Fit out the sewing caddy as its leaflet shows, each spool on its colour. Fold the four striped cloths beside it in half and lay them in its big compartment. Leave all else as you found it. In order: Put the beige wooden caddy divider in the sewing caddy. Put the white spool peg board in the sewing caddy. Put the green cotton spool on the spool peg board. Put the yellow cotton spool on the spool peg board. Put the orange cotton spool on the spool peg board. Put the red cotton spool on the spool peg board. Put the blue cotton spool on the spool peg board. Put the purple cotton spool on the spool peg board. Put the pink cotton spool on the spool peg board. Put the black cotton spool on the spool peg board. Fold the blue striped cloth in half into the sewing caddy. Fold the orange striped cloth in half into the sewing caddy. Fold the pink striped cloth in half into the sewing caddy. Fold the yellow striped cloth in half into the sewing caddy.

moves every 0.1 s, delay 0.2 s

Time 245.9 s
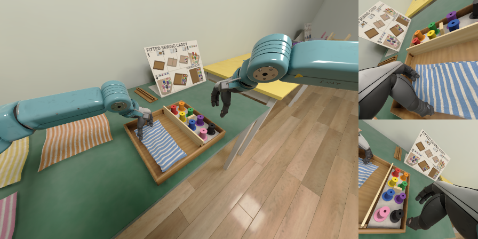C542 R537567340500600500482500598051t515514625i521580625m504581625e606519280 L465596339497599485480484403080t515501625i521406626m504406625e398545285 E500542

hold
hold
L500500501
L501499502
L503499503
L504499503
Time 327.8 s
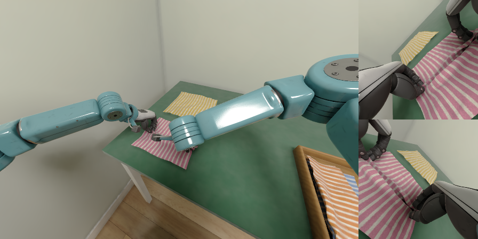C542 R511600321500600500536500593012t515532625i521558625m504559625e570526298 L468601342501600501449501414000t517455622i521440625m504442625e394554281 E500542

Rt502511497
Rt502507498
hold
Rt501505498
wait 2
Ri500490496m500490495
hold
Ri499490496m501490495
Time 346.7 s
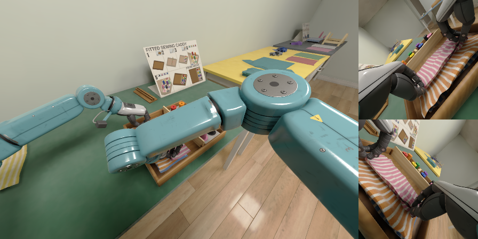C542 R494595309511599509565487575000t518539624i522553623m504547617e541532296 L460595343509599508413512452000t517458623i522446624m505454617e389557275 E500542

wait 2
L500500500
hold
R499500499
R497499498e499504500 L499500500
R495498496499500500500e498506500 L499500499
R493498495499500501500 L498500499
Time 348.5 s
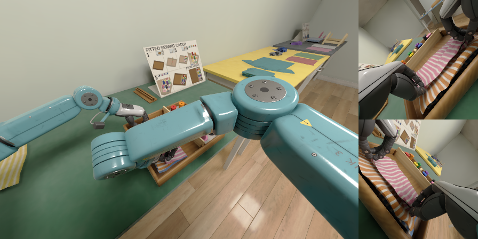C542 R489595305509599507565488575000t518539624i522553623m504547617e537534295 L459595342509599508413512452000t517458623i522446624m505454617e388557274 E500542

R501499501t496480500i498522502m501529508
R501499501499500501500t499487500i499513501m500514502
R501498501498500502500t500495500i500504500m500502499
R501497501498500503500t501501500i501498500
R501495500498500503500
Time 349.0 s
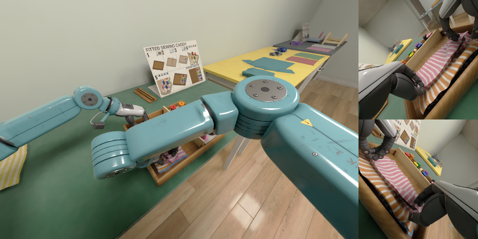C542 R489594306508599507565489575035t514522624i520572626m505573627e538534295 L459595342509599508413512452000t517458623i522446624m505454617e388557274 E500542

R501493500498500503500
R500491500498500502500
R500489501498500502500
R500487501498500503500
R501489500498500503500
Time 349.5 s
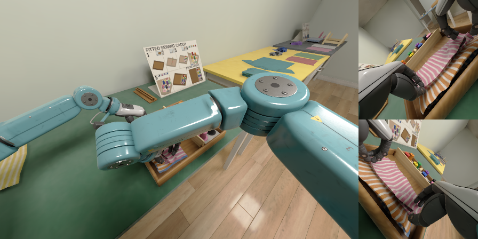C542 R490591305504600503566495575031t515524624i521570626m504570626e541532296 L459595342509599508413512452000t517458623i522446624m505454617e388557274 E500542

R500492500498500502500
R500495500
hold
hold
hold
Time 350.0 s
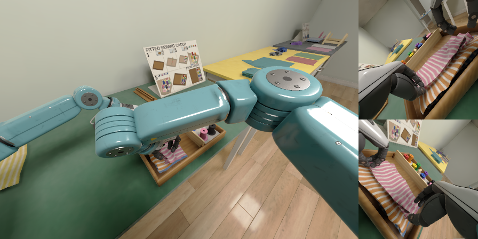C542 R490586306500600500566500575031t515524624i521570626m504570626e544530296 L459595342509599508413512452000t517458623i522446624m505454617e388557274 E500542

Rt500498500i500495501m499495501
hold
Ri500495500m500494500
Ri500493499m500493499
Ri500493499m501493499
Rm500495499
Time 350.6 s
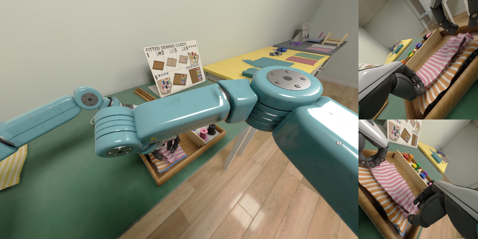C542 R490586305500600500566500575026t515522624i521564626m504563626e543530296 L459595342509599508413512452000t517458623i522446624m505454617e388557274 E500542

hold
hold
hold
R499504502
R498507503500500499500
R497510504501500499500
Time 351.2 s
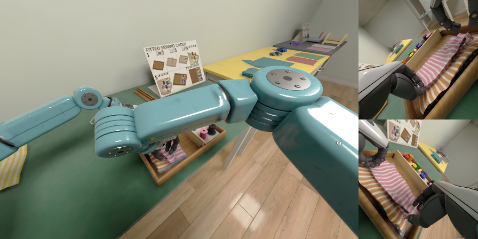C542 R489587306500600500566500575021t515522624i521558626m504558625e543530296 L459595342509599508413512452000t517458623i522446624m505454617e388557274 E500542

R497511505501500499500
R497512504501500499500
R497511502501500499500
R498509501501500499500
R500507500
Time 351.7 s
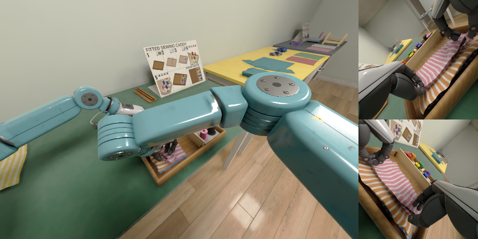C542 R488593308502600502566497575021t515522624i521558626m504558625e541533296 L459595342509599508413512452000t517458623i522446624m505454617e388557274 E500542

hold
R500501500
hold
R500500500
hold
Rt500507501
Rt501511500
Rt501512499
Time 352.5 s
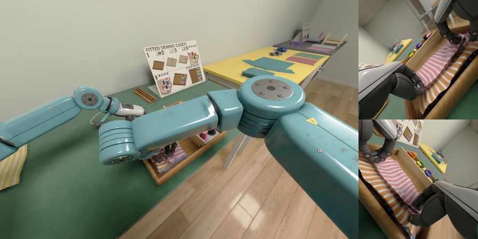C542 R488594308503600502566497575021t515522624i521558626m504558625e540534296 L459595342509599508413512452000t517458623i522446624m505454617e388557274 E500542

Rt502514498
Rt502514497
Rt502512498
Rt501510498
hold
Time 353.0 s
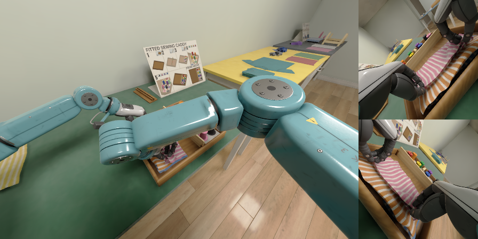C542 R488594308503600502566497575002t517541623i521558626m504558625e540534296 L459595342509599508413512452000t517458623i522446624m505454617e388557274 E500542

hold
hold
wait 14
Ri500492498m501490495
Ri499489496
Rm501490495
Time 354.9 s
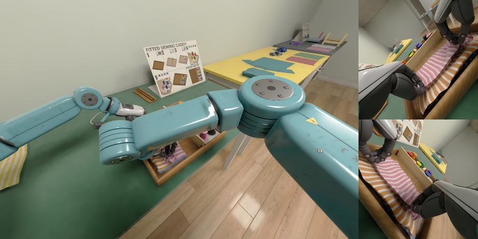C542 R488594308503600502566497575000t517547622i521560626m504558625e540534296 L459595342509599508413512452000t517458623i522446624m505454617e388557274 E500542

Rm500494496
Ri499491496m500495496
Ri500492496
Rm500497497
hold
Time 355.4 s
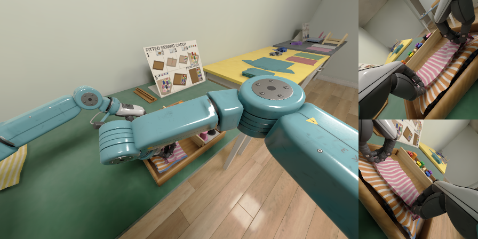C542 R488594308503600502566497575000t517544623i521554624m505547619e540534296 L459595342509599508413512452000t517458623i522446624m505454617e388557274 E500542

Ri499492496
hold
Ri499492496
hold
Ri499491496
R500499500 L500499500
R500497500 L500496500
R501494501 L500493500499500501500
R501491501 L501492501498500502500
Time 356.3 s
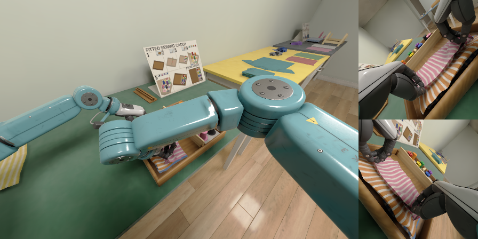C542 R488594308503600502566497575000t517543623i521553623m505546617e540534296 L459594342509599508413512452000t517458623i522446624m505454617e388557274 E500542

R502490501 L503490502498500502500
R502488502 L504488503498500502500
R503488503 L505488503498500502500
R504490504 L505490504499500502500
R503493503 L504493503499500502500
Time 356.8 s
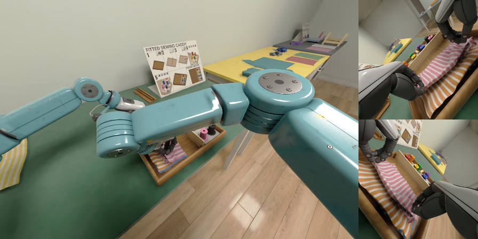C542 R489588309503600502566497575000t517543623i521553623m505546617e542530296 L460588343506600504413507452000t517458623i522446624m505454617e390554278 E500542

R502496501
hold
R500500500 L500500500
hold
Rt499490501i500505502m500509505
Rt500491501
Rt500490501i500505502m500510505
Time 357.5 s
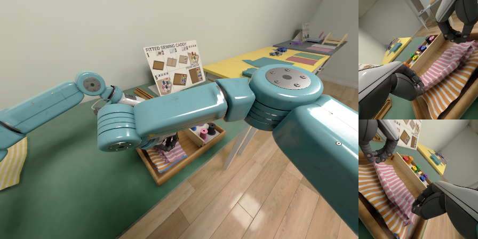C542 R490586309503600502566497575000t517543623i521553623m505546617e543529296 L461586344504600503413505451000t517458623i522446624m505454617e392553279 E500542

Rt499489501m500506504
Rt499491500
Rm500503502
Rm500501501
Rt500499500
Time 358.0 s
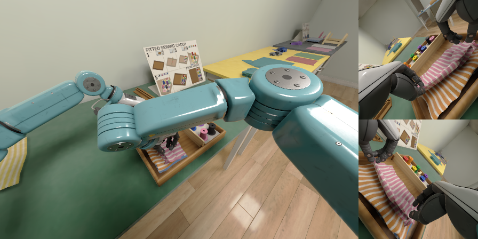C542 R490586309503600502566497575013t516529624i521558625m504557624e543529296 L461586344504600503413505451000t517458623i522446624m505454617e392553279 E500542

hold
hold
R498502500
R496505501
R495509502
R495511502
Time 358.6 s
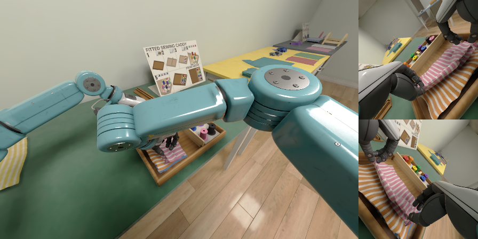C542 R489587310503600502566497575017t516526624i521558625m504558625e542530296 L461586344504600503413505451000t517458623i522446624m505454617e392553279 E500542

R496512501
R497511501
R499510500
R500508500
R500506500
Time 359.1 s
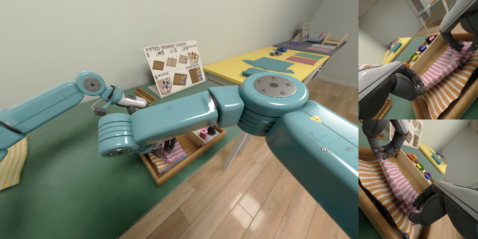C542 R487593310503600502566497575017t516526624i521558625m504558625e540533296 L461586344504600503413505451000t517458623i522446624m505454617e392553279 E500542

R500505500
hold
hold
hold
Rt500507501
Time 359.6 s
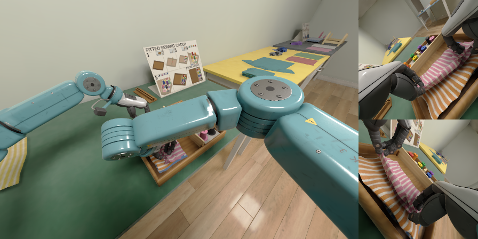C542 R487595310503600502566497575017t516526624i521558625m504558625e540534296 L461586344504600503413505451000t517458623i522446624m505454617e392553279 E500542

Rt500510499
Rt501511499
Rt502514497
Rt502512497
Rt502511497
hold
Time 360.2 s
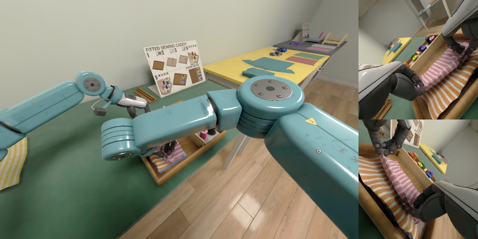C542 R487595310503600502566497575001t517542622i521558625m504558625e540534296 L461586344504600503413505451000t517458623i522446624m505454617e392553279 E500542

hold
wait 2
R500498500
R500497500
R500495500
R500493500
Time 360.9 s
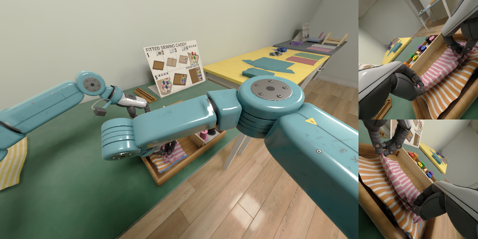C542 R487595310503600502566497575000t518545622i521560626m504558625e540534296 L461586344504600503413505451000t517458623i522446624m505454617e392553279 E500542

R501491501
R501491501
R501493501
R500495500
R500497500
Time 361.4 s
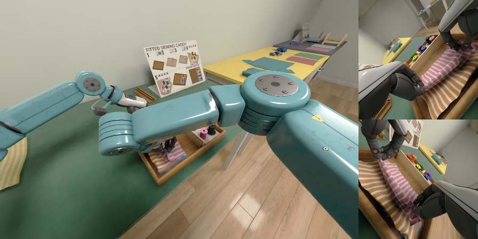C542 R488591311503600502566497575000t518546622i521560626m504558625e541531296 L461586344504600503413505451000t517458623i522446624m505454617e392553279 E500542

hold
hold
hold
R501495501 L501497501
R502490502 L502493502
R504485503500500501500 L504489503
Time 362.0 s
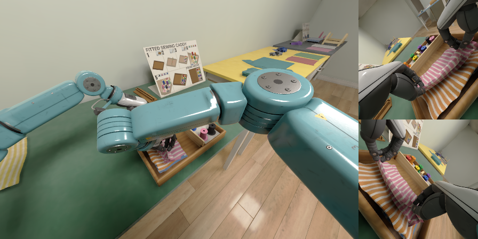C542 R488590311503600502566497575000t518546622i521560626m504558625e541531296 L461586344504600503413505451000t517458623i522446624m505454617e392553279 E500542

R506482504499500501500 L506486504499500501500
R508479506499500501500e512485500 L508482506499500502500
R511478509499500501500e512478498 L510481508499500502500
R513477511499500501500 L512479510498500502500
R515477512 L515479512498500502500
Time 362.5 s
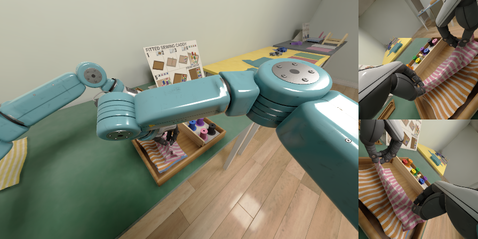C542 R491580313501600501566498575000t518546622i521560626m504558625e546523295 L464579346502600502413503451000t517458623i522446624m505454617e397548284 E500542

R517479513e517478496 L517480513
R517480514e516473493 L517482514
R517482514e516473491 L517484513e513492505
R517486514e515477492 L518487513e522488511
R515490513e513483493 L516491513
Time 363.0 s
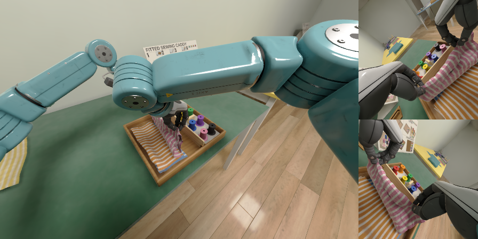C542 R499569320500600500566499575000t518546622i521560626m504558625e555512293 L472569353500600500413500451000t517458623i522446624m505454617e408542291 E500542

R513491510e510488495 L513491511
R511495508e509495498 L510495508
R509497508 L509497508
R507498505 L507498506
R505498503 L504498504
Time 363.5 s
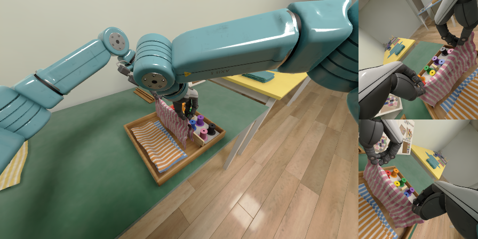C542 R506565326501600500566500575000t518546622i521560626m504558625e560506291 L480565359500600500413500451000t517458623i522446624m505454617e418538295 E500542

R502499502 L502499502
hold
hold
hold
hold
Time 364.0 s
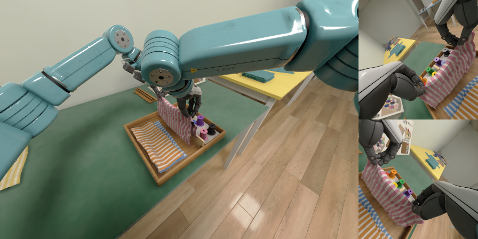C542 R508564327501600500566499575000t518546622i521560626m504558625e561506291 L481564360500600500413500451000t517458623i522446624m505454617e420538295 E500542

hold
hold
hold
hold
hold
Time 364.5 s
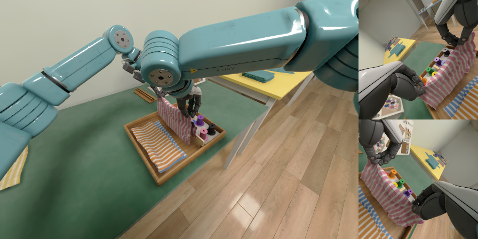C542 R508564327501600500566499575000t518546622i521560626m504558625e561506291 L481564360500600500413500451000t517458623i522446624m505454617e419538295 E500542

hold
R502502501 L501502501
R503505501 L503505501
R503509501 L503509501
R502511500 L502511501
R501513499 L500513500
R499514498 L498513498
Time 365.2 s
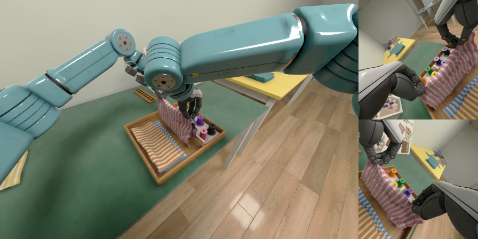C542 R509568327501600500566499575000t518546622i521560626m504558625e562508292 L482568361500600500413500451000t517458623i522446624m505454617e420539296 E500542

R496515497 L496515496
R493515496 L494516495
R492516494 L492516494
R491516492 L490516493500500499500
R489516491501500499500 L489516491501501498500
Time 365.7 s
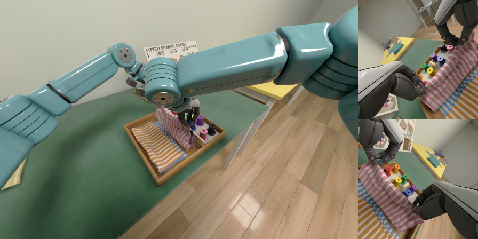C542 R507576325501600500566499575000t518546622i521560626m504558625e559512293 L480576359500600500413500451000t517458623i522446624m505454617e415545294 E500542

R487516490502500498500 L488517490502501498500
R486517489502500498500 L486517489502500498500
R485517488502500498500e481512502 L485516488501500498500
R484516487502500497500e480521504 L484516488501500497500
R484515487502500497500e481524504 L484516487502500497500
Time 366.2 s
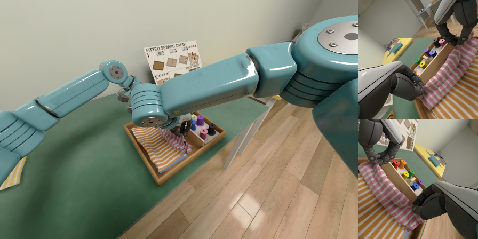C542 R500584320504600503566495575000t518546622i521560626m504558625e551516295 L473584353503600503412505452000t517458623i522446624m505454617e405552288 E500542

R484515487502500498500e482524503 L484514487502500498500e477507483
R484514487502500498500e482524501 L484513487501500498500
R485512488501500498500e483524500 L484512488501500498500
R485511488501500498500e484523499 L485512489501500498500
R487509489e487522499 L487509490
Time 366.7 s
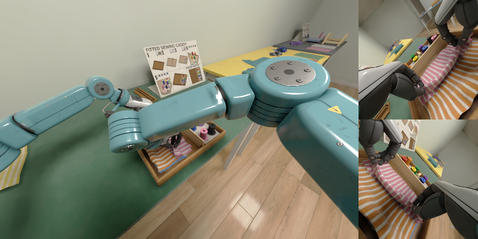C542 R492592313508599506565490575000t518546622i521560626m504558625e541529295 L465592346508599506413510452000t517458623i522446624m505454617e393556280 E500542

R489507491501500499500 L489507491501500499500
R494504495 L494504495
L498502498
hold
hold
